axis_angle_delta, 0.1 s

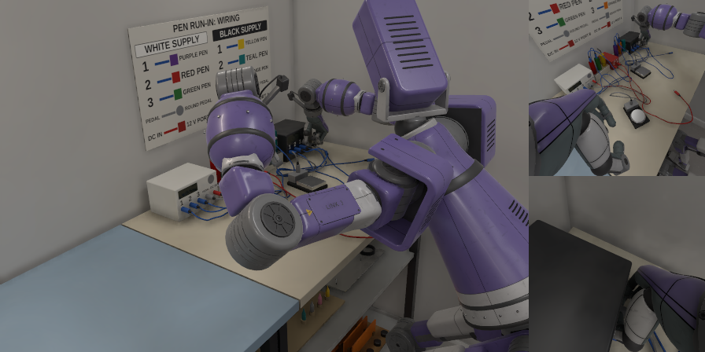R 655 -425 824, 15 37 -92, -16 -91 -39, 1, tips 16 36 105, 19 57 107, 7 45 63, -10 43 56. L 328 232 1052, -39 -19 -90, -82 52 24, 15, tips 17 -26 107, 17 -68 108, 6 -44 74, -10 -40 66. Base. Camera -254 1016 1456, 56 -73 -40, -80 -60 -5

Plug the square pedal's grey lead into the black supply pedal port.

right position: 0.9 0.1 0.0; rotation: 0.15 -0.60 0.79 0.4; gripper: 0.0; thumb: 0.4 1.8 -1.0; index: 0.5 -2.0 -1.4; middle: 0.0 0.0 0.0; ring: 0.0 0.0 0.0
left position: 0.1 0.0 0.0; rotation: -0.05 1.00 0.02 0.1; gripper: 1.5; thumb: 0.0 0.0 0.0; index: 0.0 0.0 0.0; middle: 0.0 0.0 0.0; ring: 0.0 0.0 0.0
base: 0.0 0.0 0.0
